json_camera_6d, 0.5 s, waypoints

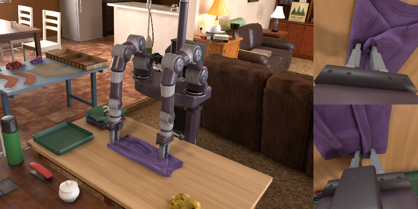R -244 201 1715, -8 93 37, -59 26 -76, 26. L 37 266 1596, -7 92 38, -59 27 -76, 27. Base. Camera 1711, 5 -91 -40
{"right": {"position": [-0.244, 0.201, 1.715], "rotation": [0.802, 0.278, -0.528, -0.592, 0.257, -0.764], "gripper": 0.026}, "left": {"position": [0.037, 0.266, 1.596], "rotation": [0.803, 0.276, -0.528, -0.592, 0.267, -0.760], "gripper": 0.027}, "base": [0.000, 0.000, 0.000]}

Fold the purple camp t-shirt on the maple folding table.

{"right": {"position": [-0.224, 0.165, 1.726], "rotation": [0.803, 0.276, -0.528, -0.594, 0.297, -0.748], "gripper": 0.026}, "left": {"position": [0.050, 0.230, 1.604], "rotation": [0.803, 0.276, -0.528, -0.594, 0.292, -0.750], "gripper": 0.027}, "base": [0.000, 0.000, 0.000]}
